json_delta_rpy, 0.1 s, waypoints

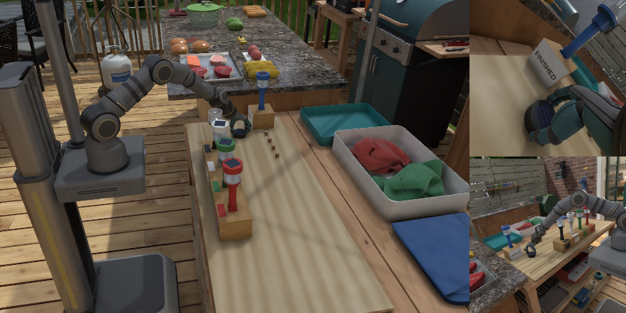R 582 276 29, 0 0 -100, 97 25 0, 51, tips 13 8 105, 21 71 105, 6 71 105. Base. Camera 281 -1167 872, 16 82 -55, 98 -19 0

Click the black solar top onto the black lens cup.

{"arm": {"position": {"x": 0.0, "y": 0.0, "z": 39.9}, "rotation": {"roll": 0.1, "pitch": 0.1, "yaw": 0.0}, "grip": 0.44, "thumb": {"thumb_x": 3.1, "thumb_y": 38.1, "thumb_z": -11.0}, "index": {"index_x": -2.4, "index_y": -22.0, "index_z": -3.0}, "middle": {"middle_x": -0.4, "middle_y": -18.4, "middle_z": -4.8}}, "base": {"forward": -0.1, "left": 0.9, "turn_left": 0.0}}
